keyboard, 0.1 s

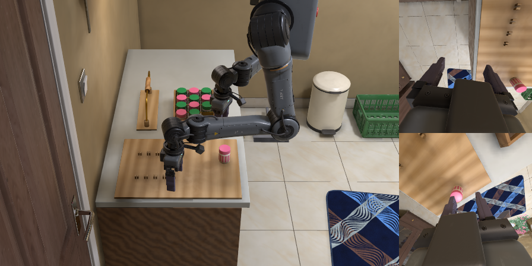R 93 1237 1645, 0 100 0, 44 0 90, 47. L -79 1243 1329, 0 100 0, 21 0 98, 94. Base. Camera 2253, 0 62 79, 100 -1 0

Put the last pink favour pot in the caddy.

R> d4 f9 s12 z12
